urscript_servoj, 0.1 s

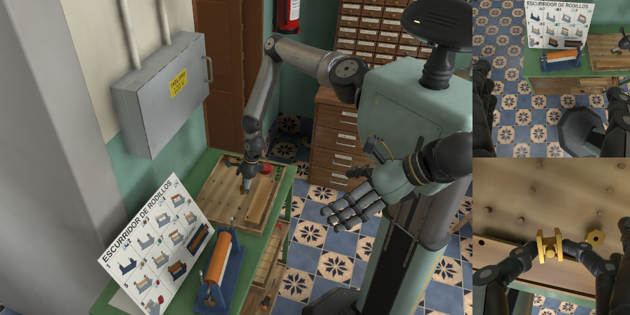R joints 59 92 -113 112 -31 -26 -142, 278 -522 90, 13 -13 -98, -48 -87 5, 22, tips 0 -22 145, 23 80 144, 0 18 146, -23 79 145. L joints 103 62 -54 142 -71 17 -143, 415 88 621, 40 -62 -68, -85 -53 -2, 126, tips 0 76 145, 23 -74 147, 0 -74 147, -23 -74 147. Torso joints 940. Base. Camera 890 467 1195, -39 -67 -63, -85 53 -3
servoj([1.0349, 1.6007, -1.9762, 1.9584, -0.5479, -0.4510, -2.4722]) # right
rq_move(210) # right
set_thumb([0.000, -0.022, 0.145]) # right
set_index([0.023, 0.080, 0.144]) # right
set_middle([0.000, 0.018, 0.146]) # right
set_ring([-0.023, 0.079, 0.145]) # right
servoj([1.7967, 1.0797, -0.9411, 2.4723, -1.2348, 0.2957, -2.4896]) # left
rq_move(0) # left
set_thumb([0.000, 0.076, 0.145]) # left
set_index([0.023, -0.074, 0.147]) # left
set_middle([0.000, -0.074, 0.147]) # left
set_ring([-0.023, -0.074, 0.147]) # left
set_torso([0.940])
set_base([0.000, 0.000, 0.0000])

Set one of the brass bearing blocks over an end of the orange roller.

servoj([1.0397, 1.6103, -1.9690, 1.9687, -0.5626, -0.4516, -2.4655]) # right
rq_move(240) # right
set_thumb([0.000, -0.010, 0.140]) # right
set_middle([0.000, -0.001, 0.139]) # right
set_ring([-0.023, 0.078, 0.145]) # right
servoj([1.7968, 1.0810, -0.9401, 2.4743, -1.2343, 0.2965, -2.4883]) # left
set_base([0.000, 0.000, 0.0003])
